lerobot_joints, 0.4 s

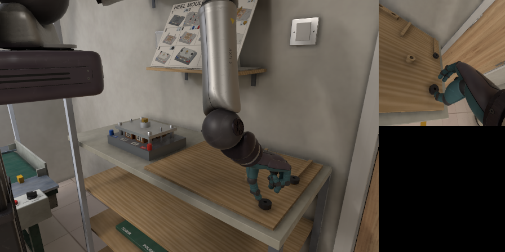R joints 24 77 -23 105 -35 -60 24, 448 -259 59, 17 -3 -98, 97 -15 18, 36, tips 15 21 124, 24 72 125, 6 72 125, -10 40 66, -21 40 59. Torso joints 874. Base. Camera -9 -557 380, 58 76 -29, 80 -60 -1
{"j1.pos": 23.7, "j2.pos": 77.4, "j3.pos": -23.4, "j4.pos": 105.4, "j5.pos": -35.2, "j6.pos": -59.5, "j7.pos": 24.0, "grip.pos": 38, "thumb_x.pos": 14.6, "thumb_y.pos": 21.2, "thumb_z.pos": 124.4, "index_x.pos": 23.9, "index_y.pos": 72.4, "index_z.pos": 125.1, "middle_x.pos": 6.0, "middle_y.pos": 72.4, "middle_z.pos": 125.1, "ring_x.pos": -9.9, "ring_y.pos": 40.2, "ring_z.pos": 65.8, "little_x.pos": -21.0, "little_y.pos": 39.5, "little_z.pos": 59.3, "t1.pos": 874.3, "forward.pos": 0.0, "left.pos": 0.0, "turn_left.pos": 0.0}

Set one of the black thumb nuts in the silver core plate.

{"j1.pos": 24.6, "j2.pos": 82.3, "j3.pos": -22.2, "j4.pos": 101.6, "j5.pos": -33.7, "j6.pos": -59.7, "j7.pos": 23.0, "grip.pos": 43, "thumb_x.pos": 14.6, "thumb_y.pos": 18.5, "thumb_z.pos": 124.3, "index_x.pos": 23.9, "index_y.pos": 75.0, "index_z.pos": 125.1, "middle_x.pos": 6.0, "middle_y.pos": 75.0, "middle_z.pos": 125.1, "ring_x.pos": -9.9, "ring_y.pos": 40.3, "ring_z.pos": 66.0, "little_x.pos": -20.7, "little_y.pos": 39.5, "little_z.pos": 59.3, "t1.pos": 874.4, "forward.pos": -0.1, "left.pos": -0.2, "turn_left.pos": 0.0}
